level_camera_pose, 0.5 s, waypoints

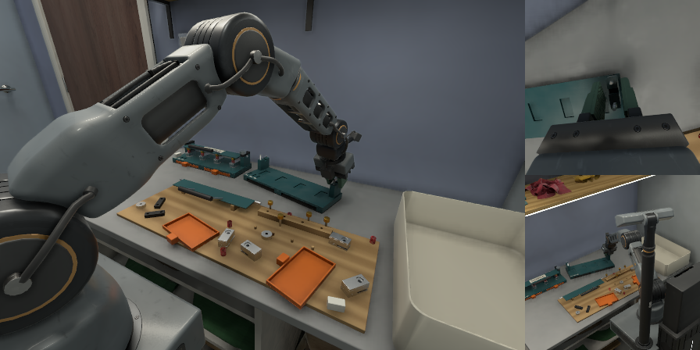R 230 305 649, 34 87 36, 73 0 -68, 27. Base. Camera 377, 0 41 91, 100 -1 0
R557576412534587536573500432027 B500500500

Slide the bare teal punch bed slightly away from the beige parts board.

R558583412
